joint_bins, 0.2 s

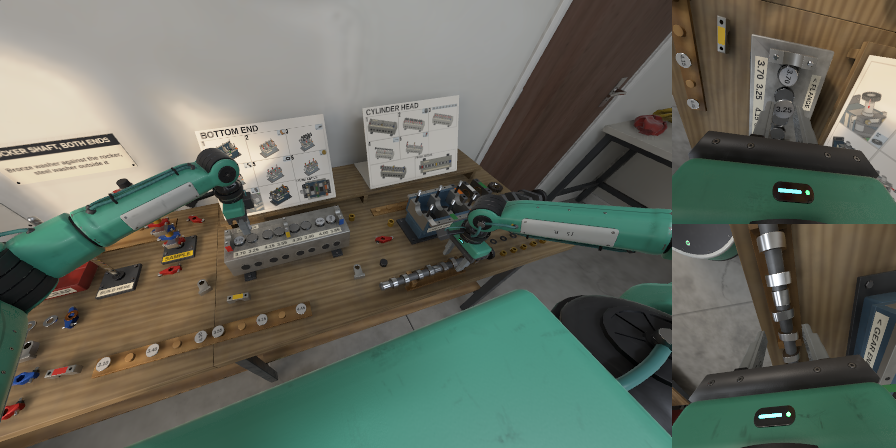R joints 76 94 -104 122 -105 65 -58, 361 -497 878, 0 0 -100, 100 -2 0, 52. L joints 77 25 -83 88 78 -91 -30, 628 84 965, 0 0 -100, 100 -3 0, 29. Torso joints 690. Base. Camera 128 -28 1478, 62 -22 -76, -33 -94 0

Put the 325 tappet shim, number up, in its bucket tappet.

128 128 128 128 128 128 128 121 125 127 127 126 125 131 127 50 128 128 128 128
